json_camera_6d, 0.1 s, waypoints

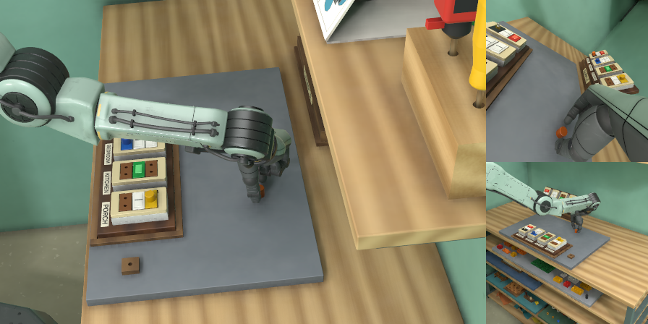R 30 41 1465, 4 73 68, 26 -66 70, 18, tips 19 30 149, 20 82 150, 8 52 90, -13 49 80. Camera 1071, -5 -73 -68
{"arm": {"position": [0.030, 0.041, 1.465], "rotation": [-0.965, -0.146, 0.220, 0.260, -0.663, 0.702], "gripper": 0.018, "thumb": [0.019, 0.030, 0.149], "index": [0.020, 0.082, 0.150], "middle": [0.008, 0.052, 0.090], "ring": [-0.013, 0.049, 0.080]}}

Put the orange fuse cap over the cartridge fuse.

{"arm": {"position": [0.030, 0.044, 1.467], "rotation": [-0.964, -0.145, 0.224, 0.263, -0.666, 0.698], "gripper": 0.019, "thumb": [0.020, 0.031, 0.149], "index": [0.020, 0.081, 0.150], "middle": [0.008, 0.052, 0.090], "ring": [-0.013, 0.048, 0.079]}}
